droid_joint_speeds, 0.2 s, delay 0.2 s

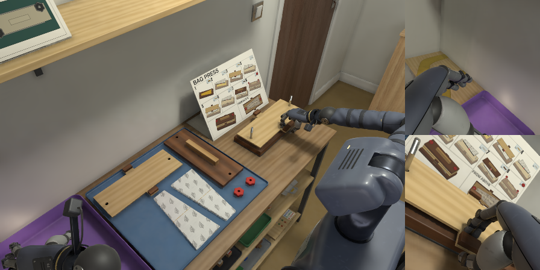R joints 74 102 -97 99 78 -13 14, 465 -588 63, 30 -3 -95, 95 -11 30, 29, tips 16 23 125, 26 66 126, 7 67 125, -10 42 56, -22 41 51. L joints 93 82 -53 111 62 -81 100, 535 447 421, 69 -33 -65, -48 -87 -7, 96, tips 15 12 123, 21 -106 124, 4 -106 125, -13 -107 122, -28 -104 102. Torso joints 625. Camera 66 488 1029, 47 -56 -68, -77 -64 -1

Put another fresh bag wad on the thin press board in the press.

[0.02, -0.01, 0.01, 0.00, 0.01, -0.03, -0.01, 0.56, 0.000, 0.000, 0.000, 0.000, -0.019, 0.003, 0.000, 0.000, 0.000, 0.000, 0.000, 0.000, -0.005, 0.004, 0.000, 0.00, -0.01, 0.00, 0.00, 0.00, 0.00, 0.00, 0.00, 0.000, 0.000, 0.000, 0.000, 0.000, 0.000, 0.000, 0.000, 0.000, 0.000, 0.000, 0.000, 0.000, 0.000, 0.000, 0.000]
